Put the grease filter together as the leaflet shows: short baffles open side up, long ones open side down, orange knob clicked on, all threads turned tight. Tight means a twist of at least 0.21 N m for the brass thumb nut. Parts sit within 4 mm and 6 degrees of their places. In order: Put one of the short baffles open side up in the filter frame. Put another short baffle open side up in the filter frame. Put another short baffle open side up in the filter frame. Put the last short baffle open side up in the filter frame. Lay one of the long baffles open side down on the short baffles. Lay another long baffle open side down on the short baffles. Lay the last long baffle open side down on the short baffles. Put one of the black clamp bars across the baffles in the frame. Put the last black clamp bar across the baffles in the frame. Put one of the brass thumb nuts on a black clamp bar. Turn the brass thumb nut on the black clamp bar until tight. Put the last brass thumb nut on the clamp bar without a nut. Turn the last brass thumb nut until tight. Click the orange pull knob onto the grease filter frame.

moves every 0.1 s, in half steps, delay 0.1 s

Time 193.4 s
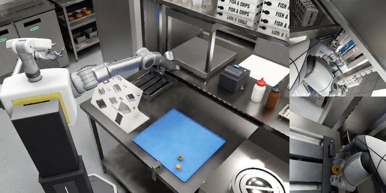C541 R519800668499600500468500595020t516532633i526568634m507568634r489543570e491709579 L336728657577437512439422487050t513483634i526416635m507416635r489456571e269759559

R496494499502562500500t500512497i499496499m500495499r500500497
R496494499500586500500t501515496i499495499r500500497
R496494499500598500500t501516495i499494498m499494498r500500497
R496494499500598498500t501516495r500501497e480460523
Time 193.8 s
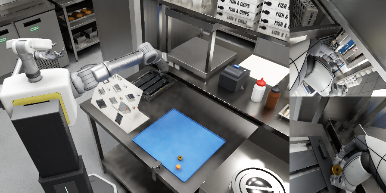C541 R519800667499600500518500598020t516532633i525568635m507568634r489543566e494699575 L336727657577437511439422486050t513483634i526416635m507416635r489456571e269759560

R498494498500598498500t501518495i499492498m500492497r500501497e479486527
R497496495498600498500t501518495m500493498r500501497
R497496495498598498500t501518495
R497496496498598498500t501517495r500501498
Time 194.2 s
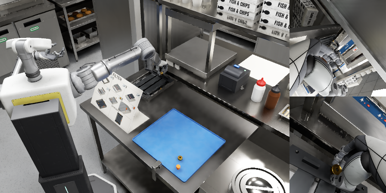C541 R519800668499600501579500561019t516533634i526568635m506567635r489544562e491694579 L336728657577437512439422487050t513483634i526416635m507416635r489456571e269759559

R499496496498600498500t500517495r500502499
R499496496498598498500t500517494
R499496496498590498500t500518494
R499494496498582498500t500518495
